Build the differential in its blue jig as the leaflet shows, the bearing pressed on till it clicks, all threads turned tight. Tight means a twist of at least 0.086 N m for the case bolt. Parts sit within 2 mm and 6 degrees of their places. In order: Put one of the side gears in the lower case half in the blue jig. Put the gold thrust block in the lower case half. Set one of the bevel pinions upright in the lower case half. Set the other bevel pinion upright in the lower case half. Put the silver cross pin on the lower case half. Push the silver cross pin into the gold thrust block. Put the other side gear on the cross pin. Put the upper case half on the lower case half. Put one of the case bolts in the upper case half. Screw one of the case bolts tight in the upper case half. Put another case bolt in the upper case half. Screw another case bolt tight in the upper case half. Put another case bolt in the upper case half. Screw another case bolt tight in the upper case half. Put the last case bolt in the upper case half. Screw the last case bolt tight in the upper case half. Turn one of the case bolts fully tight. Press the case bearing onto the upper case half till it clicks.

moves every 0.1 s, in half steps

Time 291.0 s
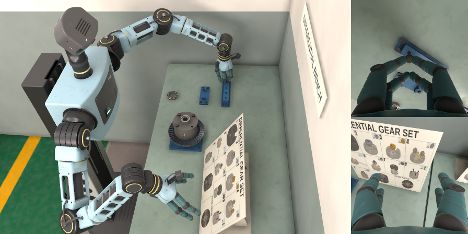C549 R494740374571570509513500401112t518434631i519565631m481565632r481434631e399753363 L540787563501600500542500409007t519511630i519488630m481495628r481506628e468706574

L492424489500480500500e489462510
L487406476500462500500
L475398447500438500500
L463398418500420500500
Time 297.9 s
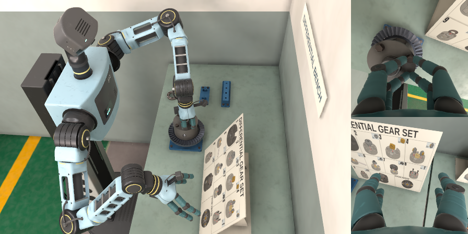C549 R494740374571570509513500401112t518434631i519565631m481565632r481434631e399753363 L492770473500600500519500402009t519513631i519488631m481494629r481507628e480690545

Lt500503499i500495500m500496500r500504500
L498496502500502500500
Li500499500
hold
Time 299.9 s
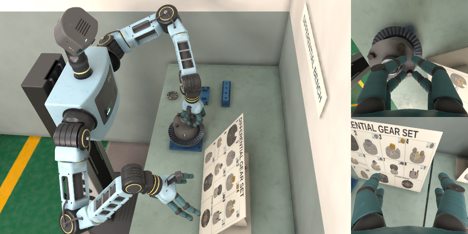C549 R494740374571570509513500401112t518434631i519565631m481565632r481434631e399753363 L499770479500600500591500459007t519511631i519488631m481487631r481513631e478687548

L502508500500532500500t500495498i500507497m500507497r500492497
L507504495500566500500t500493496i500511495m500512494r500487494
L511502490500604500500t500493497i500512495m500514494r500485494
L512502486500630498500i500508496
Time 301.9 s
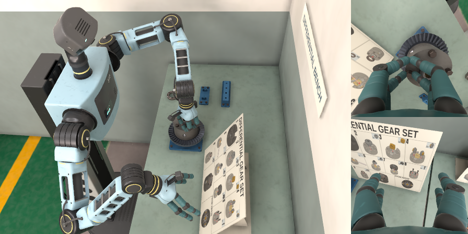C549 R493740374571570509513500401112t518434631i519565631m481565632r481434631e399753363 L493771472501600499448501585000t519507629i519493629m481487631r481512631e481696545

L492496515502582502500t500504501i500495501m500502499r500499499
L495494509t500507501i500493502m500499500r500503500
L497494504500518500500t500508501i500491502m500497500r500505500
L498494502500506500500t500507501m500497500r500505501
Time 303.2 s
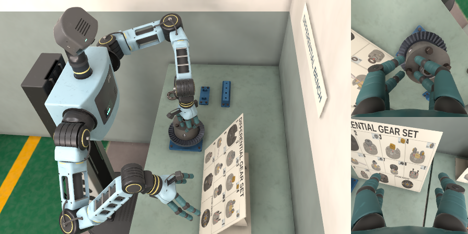C549 R494740374571570509513500401112t518434631i519565631m481565632r481434631e399753363 L493769472500600500440500580018t519517631i519483631m481482631r481517631e481696546

L517498488500354500500e502488482
L519498491500346498500
L522498495500344498500
L522498501498342498500
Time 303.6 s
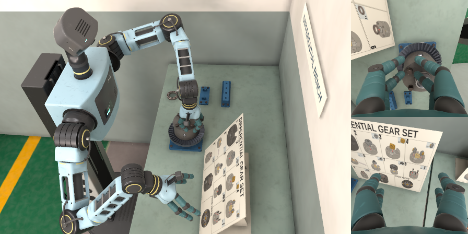C549 R494740374571570509513500401112t518434631i519565631m481565632r481434631e399754363 L497769470500600500400500510018t519517631i519483631m481482631r481517631e481694542

L523498505498342498500
L521500509498342500500e498488500
L518500516500342500500
L515498520500344500500
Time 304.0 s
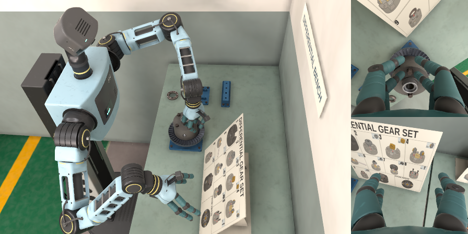C549 R494740374571570509513500401112t518434631i519565631m481565632r481434631e399753363 L500769471500600500428500431018t519517631i519483631m481482631r481517631e481693542

L511498523500344500500
L507498525500342500500
L501500526500342500500e492482515
L497498527500342500500e492478513
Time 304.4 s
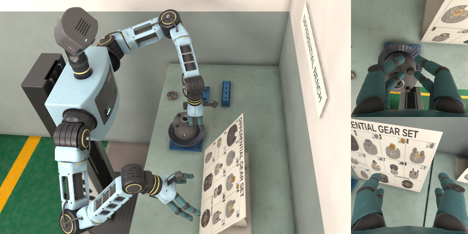C549 R494740374571570509513500401112t518434631i519565631m481565632r481434631e399753363 L502769475500600499505499400018t519517631i519483631m481482631r481517631e480691545

L491500525500342500500e491476509
L487498524500346500500t500495500i500505500m500505500r500495500
L485504520500358500500
L484508516500378500500t500495500i500505500m500505500r500495500
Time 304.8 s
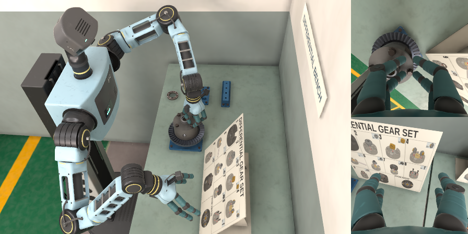C549 R493740374571570509513500401112t518434631i519565631m481565632r481434631e399753363 L500769478500600499577499436011t519513631i519486631m481486631r481514631e479687547

L487510510500418500500i500502500
L493510505500460502500t500498499i500505498m500505498r500495498
L500508502502514502500t500496498i500508496m500509496r500491496
L505506495502560500500t500495498i500509496m500510496r500490496
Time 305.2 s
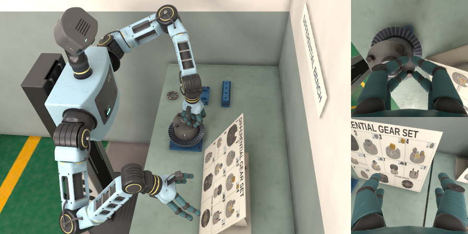C549 R494740374571570509513500401112t518434631i519565631m481565632r481434631e399753363 L499770479500600500588500452001t519510630i519492629m481487631r481513631e479687547

L511502490500602500500t500495498i500507497m500511496r500489496
L512502484500632500500i500505498m500512495r500488495e508518487
L510502481500648500500t500499500i500501500m500508497r500491497e510518481
L505502479500656498500t500503501i500496502m500503499r500496499e509516479
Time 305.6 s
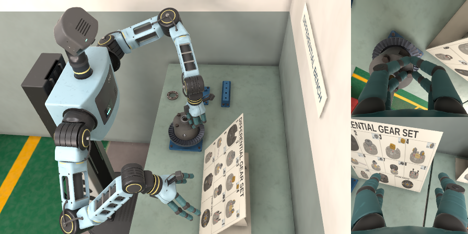C549 R494740374571570509513500401112t518434631i519565631m481565632r481434631e399753363 L502770476500600500538500407000t519508629i519494628m481488631r481513631e480689545

L499502476500660498500
L495502476500660498500t500501500i500499500m500506498r500493498
L489500479500660500500t500496498i500506497m500511495r500487495
L487500482500660500500t500494497i500509495m500514494r500485493
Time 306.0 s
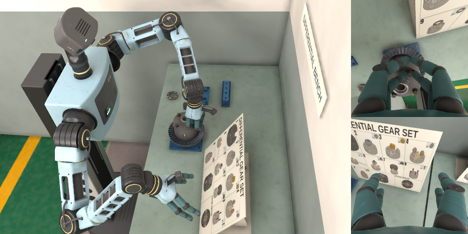C549 R493740374571570509513500401112t518434631i519565631m481565632r481434631e399753363 L501771472500600500454500411000t519508629i519494628m481488630r481513631e481692543

L484500484498660500500r500486494
L480500487498658500500t500499500i500502499m500508497r500490496e503510494
L477498491498658500500t500503501i500496502m500502499r500497499
L473498498500658500500
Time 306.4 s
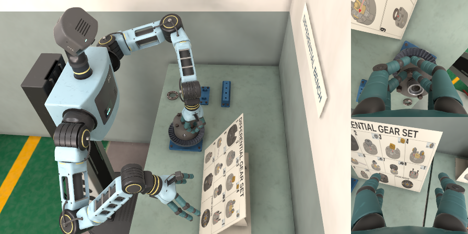C549 R493740374571570509513500401112t518434631i519565631m481565632r481434631e399753363 L498771470500600500403500478000t519509629i519494628m481488630r481513631e482694542

L472498502500658500500t500502501m500503499
L475500507500658500500t500498500i500503499m500509497r500491497
L475500511500658500500t500494498i500509496m500514495r500486494e498506514
L478500517500656500500m500514494e496502519
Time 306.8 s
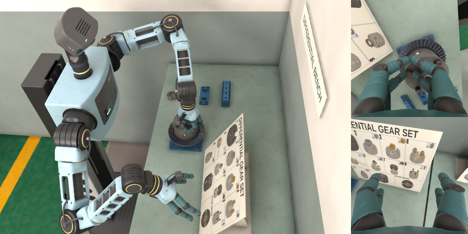C549 R494740374571570509513500401112t518434631i519565631m481565632r481434631e399753363 L494771471500600500420500560000t519508629i519495628m481488631r481512631e481696543

L482500519500642500500i500506497
L486498518500622500500t500499499i500501499m500509496r500492496
L490496513500582500500t500502500i500498500m500506497r500495497
L493492509500546500500t500506501i500492502m500500499r500501499
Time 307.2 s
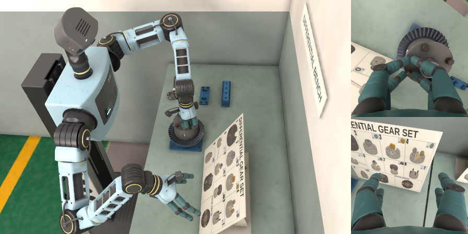C549 R494740374571570509513500401112t518434631i519565631m481565632r481434631e399753363 L493771473500600499469501595000t519509629i519494628m481487631r481512630e481696547

Lt500509502i500488503m500496500r500505501
Lm500496501r500506501
Lm500496501
hold
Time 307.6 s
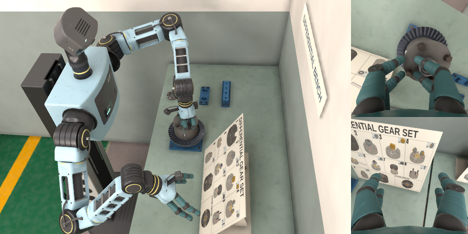C549 R493740374571570509513500401112t518434631i519565631m481565632r481434631e399753363 L492770473500600499474501597017t519517631i519484631m481483631r481517631e481696547

Lm500499500r500501500
hold
L498498502500494500500
L500494498500468500500
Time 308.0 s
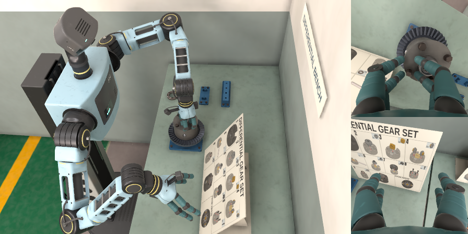C549 R494740374571570509513500401112t518434631i519565631m481565632r481434631e399753363 L492770473500600500473501596018t519517631i519483631m481482631r481518631e481696547

L503492492500434500500
L508492487500396500500
L512494484500370500500e503490479
L517496488500354500500e503490477
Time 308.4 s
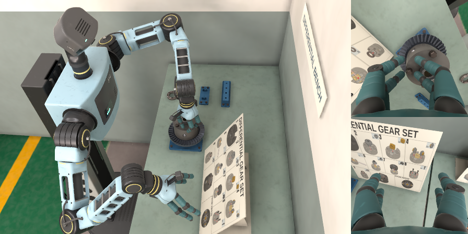C549 R494740374571570509513500401112t518434631i519565631m481565632r481434631e399753363 L494769471500600500426500568018t519517631i519483631m481482631r481517631e481695545

L519498491500346500500e502488482
L522500495498342500500e500490488
L522500499498342498500
L523498505498342498500
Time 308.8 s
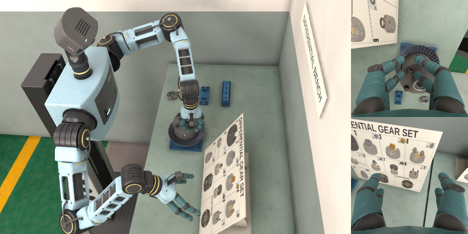C549 R494740374571570509513500401112t518434631i519565631m481565632r481434631e399753363 L498769470500600500401500489018t519517631i519483631m481482631r481518631e481693542

L522498511500342500500
L520498515500342500500
L515500520500342500500e497488504
L511500523500342500500e495482507
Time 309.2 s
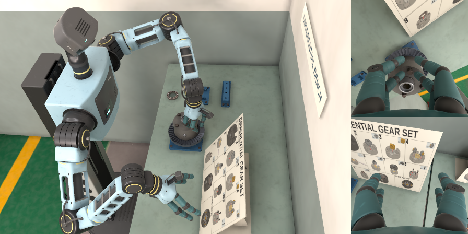C549 R494740374571570509513500401112t518434631i519565631m481565632r481434631e399753363 L501769472500600500444500417018t519517631i519483631m481482631r481518631e481692543

L507500525500342500500e493480511
L501498526500342500500e492480513
L496498527500342500500e492480513
L491498525500342500500
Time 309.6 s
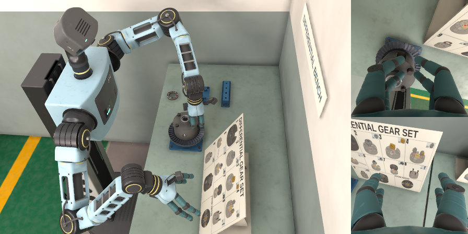C549 R494740374571570509513500401112t518434631i519565631m481565632r481434631e399753363 L501769476500600499526500403018t519517631i519483631m481482631r481518631e480689545

L487500524500344500500t500496500i500504500m500505500r500496500
L485504520500358500500
L484508516500378500500t500496500i500504500m500505500
L487510510500418500500t500496500i500504500m500505500r500496500
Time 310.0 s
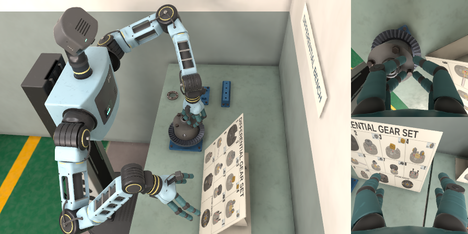C549 R494740374571570509513500401112t518434631i519565631m481565632r481434631e399753363 L499770478501600499585499447011t519513631i519486631m481487631r481514631e478686547

L493510505500460500500t500498500i500502500m500501500r500501500
L500508500500514500500t500498499i500504498m500505498r500496498
L507504495500560500500t500496497i500508496m500511495r500490496e505508489
L511502490502602500500t500495498i500509496m500512495r500488496
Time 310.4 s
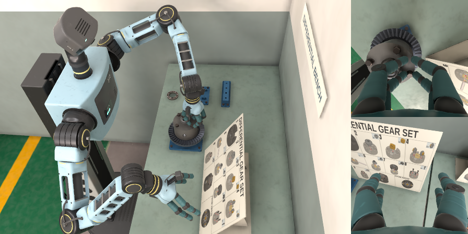C549 R494740374571570509513500401112t518434631i519565631m481565632r481434631e399753363 L500771478500600499581499441001t519509629i519492629m481488631r481514630e479687547

L512500486502630500500t500495498i500508497m500512495r500488496
L510500481500646500500t500496499i500506497m500513494r500487495
L507500479500654500500t500499500i500502500m500510496r500491497
L501500478500658500500t500503501i500496502m500504499r500497499e508518485
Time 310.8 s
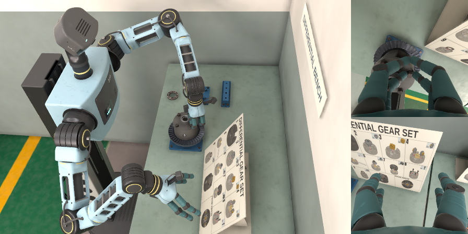C549 R494740374571570509513500401112t518434631i519565631m481565632r481434631e399753363 L502771475500600500516500401000t519508629i519494628m481488631r481513631e480690545

L495500476500658498500e508516483
L489500477500658498500e506514485
L485500480500658500500t500498499i500503498m500509496r500491496e505514491
L480500485500658500500t500494497i500509495m500514493r500486494e505514491
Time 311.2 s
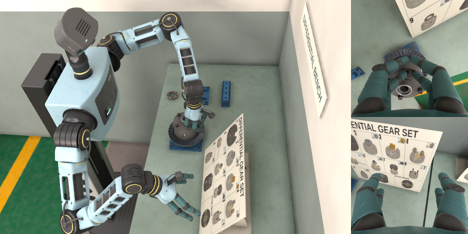C549 R494740374571570509513500401112t518434631i519565631m481565632r481434631e399754363 L501771471500600500436500423000t519509629i519493629m481488631r481514630e481692542

L476500489500658500500i500509496e503512496
L475498493498658500500t500496499i500506497e502512502
L471498498500660500500t500503502i500497502m500504499r500496499e501510506
L472498504500660500500i500495502m500503499r500497499e501510506
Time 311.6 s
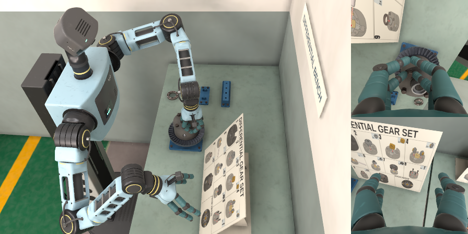C549 R494740373571570509513500401112t518434631i519565631m481565632r481434631e399753363 L497771470501600500400501499000t519509629i519494628m481488631r481513630e481694542

L473498510500658500500t500503501i500496502e500510512
L476500515500658500500t499500500i500499500m500507498r500494498e498508516
L478500519500656500500t500496498i500506497m500512495r500489496
L483500520502642500500t500494497i500509495m500515493r500486494
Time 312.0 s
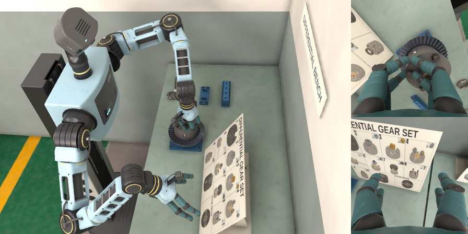C549 R493740374571570509513500401112t518434631i519565631m481565632r481434631e399753363 L494771471501600499434501575000t519508629i519494628m481487631r481512630e481695544

L486500518502622500500i500508497m500515494r500488495
L492496513500582500500t500500499i500502500m500510496r500492497
L495492509500546502500t500506501i500494502m500502498r500500499
Lt500509503i500488503m500496500r500505501
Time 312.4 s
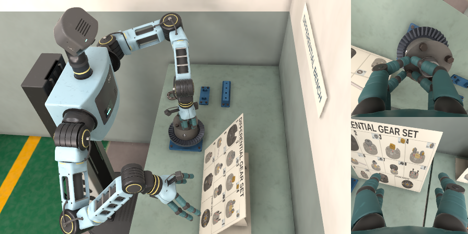C549 R494740374571570509513500401112t518434631i519565631m481565632r481434631e399753363 L493770473500600499473501596001t519511629i519493628m481486631r481513630e481696547

Lt500508503i500488503m500495500r500505501
Lr500505501
hold
Lt500501500m500499500r500501500
hold
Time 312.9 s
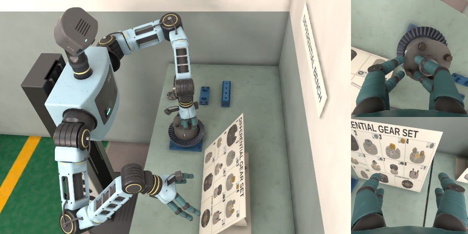C549 R494740374571570509513500401112t518434631i519565631m481565632r481434631e399753363 L493770473500600500474500597018t519517631i519483631m481482631r481518631e481696547

L498498502500494498500
L500494498500468498500m500501500
L503492494500434500500
L506492487500396500500e502488484
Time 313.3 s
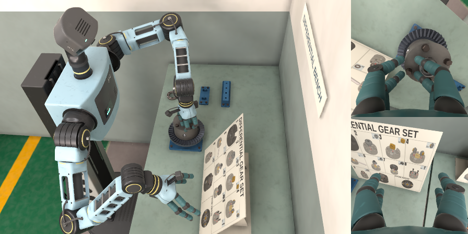C549 R493740374571570509513500401112t518434631i519565631m481565632r481434631e399753363 L493769472500600500455500590018t519517631i519483631m481483631r481517631e481695546

L510494485500370500500e503488477
L516496486500352500500e503490477
L519498489498346500500e502492484
L522500495498342500500e501492490
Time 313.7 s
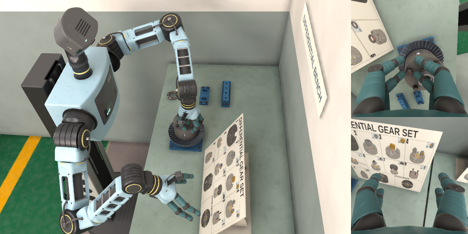C549 R494740374571570509513500401112t518434631i519565631m481565632r481434631e399753363 L496769470500600500405500532019t519517631i519483631m481483631r481517631e481694543

L522500501500342500500e500490488
L523498507500342500500
L522498511500342498500
L520498515500342498500
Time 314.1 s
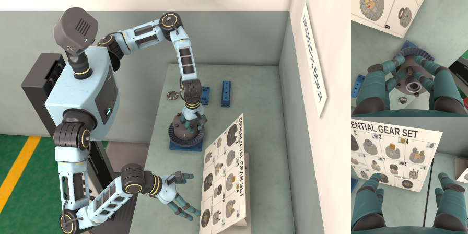C549 R494740374571570509513500401112t518434631i519565631m481565632r481434631e399753363 L499769470500600500414500448019t519517631i519483631m481483631r481517631e481692542

L517500520500342500500
L511500523500342500500e495484507
L507498525500342500500
L501498526500342500500
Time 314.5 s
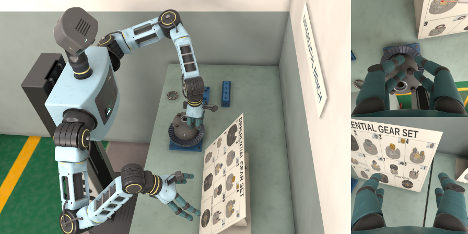C549 R494740374571570509513500401112t518434631i519565631m481565632r481434631e399753363 L502769474500600500483500401019t519517631i519483631m481483631r481517631e480690543

L496498527500342500500
L491500525500342500500e491478511
L487500524500344500500t500494500i500505500m500505500r500496500e491476507
L485504520500358500500
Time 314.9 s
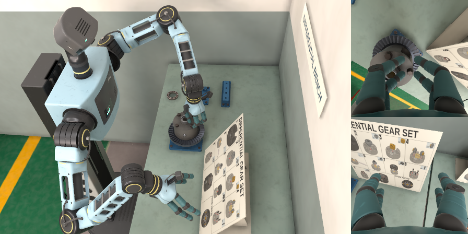C549 R494740374571570509513500401112t518434631i519565631m481565632r481434631e399753363 L501769477500600499563499423014t519515631i519484631m481485631r481516631e479687546

L484506514500378500500t500494500i500505500m500505500r500495500
L487510510500418500500i500505500m500504500r500495500
L495510505500460500500t500498499i500503499m500503499r500497499
L500508502500512500500t500495498i500507497m500508497r500493497
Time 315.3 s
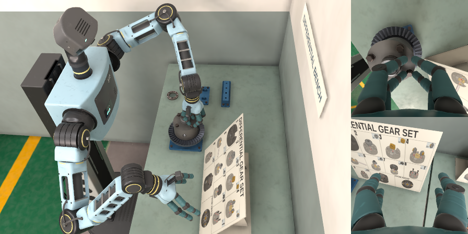C549 R493740374571570509513500401112t518434631i519565631m481565632r481434631e399753363 L499770479501600499590499456005t519510631i519489631m481487631r481514631e478685547

L506506497502560500500t500495497i500507496m500510496r500491496
L511504490502602500500t500495498i500507497m500511496r500490496
L512502484502632500500t500496498i500506497m500512495r500489495
L510502481500648500500t500499500i500502500m500508497r500492498e510522485
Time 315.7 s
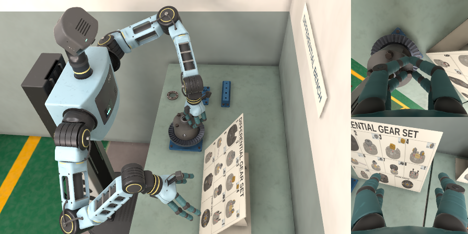C549 R494740374571570509513500401112t518434631i519565631m481565632r481434631e399753363 L501771477500600500556500417000t519507629i519494628m481488631r481513630e479687546

L505502477500656500500t500502501i500497501m500504498r500496499e510520483
L499500476500660500500e508518485
L495500476500662498500e508518483
L491500479500660498500t500497498i500504498m500509496r500491496e506518487
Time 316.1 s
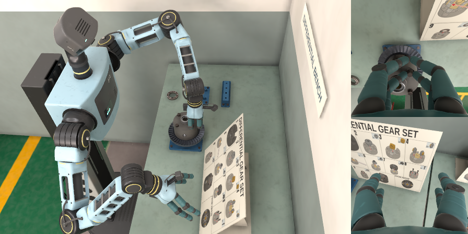C549 R493740374571570509513500401112t518434631i519565631m481565632r481434631e399753363 L501771473500600500474500404001t519508630i519491629m481488630r481514631e480690543

L487500480500658500500t500494497i500510496m500513494r500486494e506516487
L482500484500658500500r500486494e505514491
L478498487500658500500t500498499i500504498m500509496r500490496
L475498493498658500500t500502501i500497501m500503499r500497499
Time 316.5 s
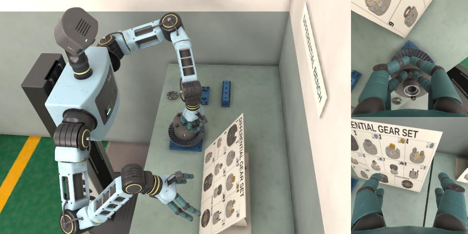C549 R494740374571570509513500401112t518434631i519565631m481565632r481434631e399753363 L499771470500600500410501457000t519507629i519494628m481488630r481513630e481692541

L473498498500658500500
L474500503500658500500
L475500507500658500500t500498499i500504499m500509497r500491497e499508510
L475500511500658500500t500494497i500509496m500514494r500486494e498504514
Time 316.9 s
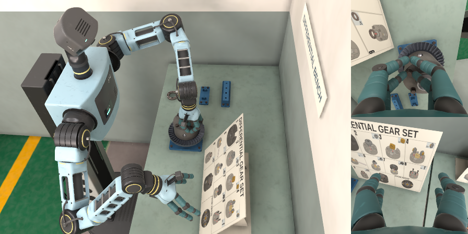C549 R493740374571570509513500401112t518434631i519565631m481565632r481434631e399753363 L495771470501600500409501541000t519507629i519493629m481488630r481513631e481694543

L478500515500654500500
L482500519500642500500t500498499i500503498m500510496r500491496
L486498518500622500500t500502501i500498501m500505499r500497499
L490496513502582500500t500504501i500496501m500503499r500499499
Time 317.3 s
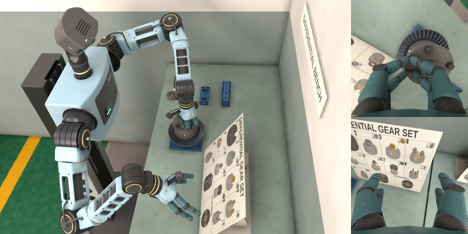C549 R494740374571570509513500401112t518434631i519565631m481565632r481434631e399753363 L493771473501600499461501592000t519508629i519493629m481487631r481513630e481695546

L493492509502546500500t500507502i500492502m500498500r500502500
Lt500509502i500490502m500496500r500505501
Lm500496500
Lm500497500
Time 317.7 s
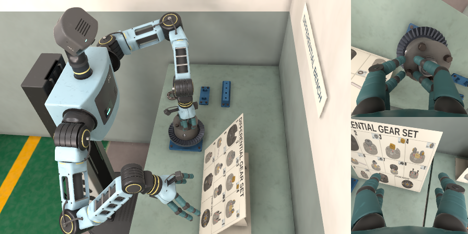C549 R493740374571570509513500401112t518434631i519565631m481565632r481434631e399753363 L492770473501600500474500597016t519516631i519484631m481483631r481516631e481695547

Lt500502500
hold
hold
L502494498500468500500
L503492492498432500500
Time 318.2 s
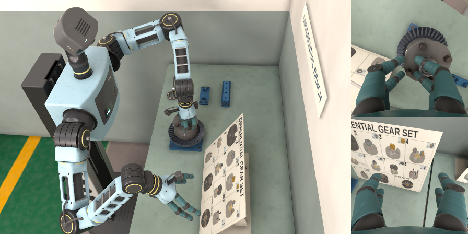C549 R494740374571570509513500401112t518434631i519565631m481565632r481434631e399753363 L493770473501600500467500594018t519518631i519483631m481482631r481517631e481695546

L508492487498394500500e502490484
L512494486498368500500e503490477
L517498488500352500500e503490477
L519498491500346500500e502490482
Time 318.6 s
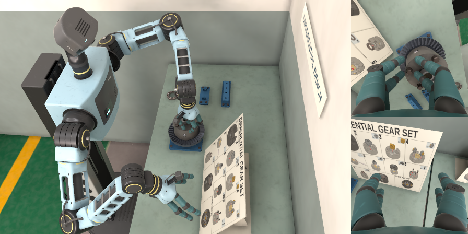C549 R494740374571570509513500401112t518434631i519565631m481565632r481434631e399753363 L495769470500600500414500550018t519518631i519483631m481482631r481517631e481694544

L522498495500344500500e500490488
L522498501498342500500e500490488
L523498505498342500500
L521500509500342498500
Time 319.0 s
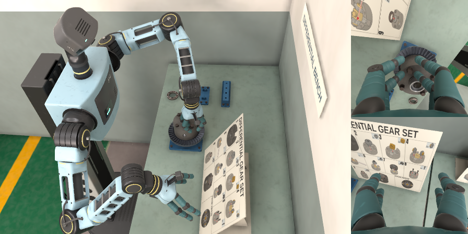C549 R494740374571570509513500401112t518434631i519565631m481565632r481434631e399753363 L499769470500600500405500467018t519518631i519483631m481482631r481517631e481692542

L518500516500342500500
L515500520500342500500e495484507
L511498523500342500500
L507498525500342498500
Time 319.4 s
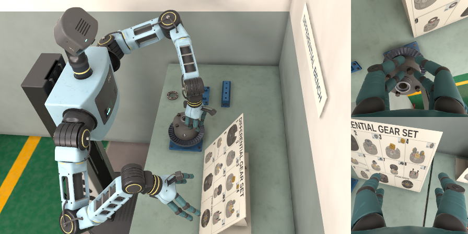C549 R494740374571570509513500401112t518434631i519565631m481565632r481434631e399753363 L501769473500600500463499407018t519518631i519483631m481482631r481517631e481690543

L501498526500342500500
L497498527500342500500
L491498525500344500500e491478509
L487500524500346500500t500495500i500504500m500505500r500494500e489474510
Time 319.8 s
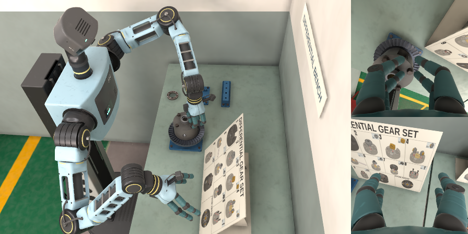C549 R494740374571570509513500401112t518434631i519565631m481565632r481434631e399753363 L501769477500600499546499411018t519518631i519483631m481482631r481517631e479687545

L483504520500358500500e491476505
L484508516500378500500t500495500i500504500m500505500e494484501
L487510510500416502500t500496500i500504500m500505500r500496500
L493510507500460502500t500499499i500501499m500502499r500497498
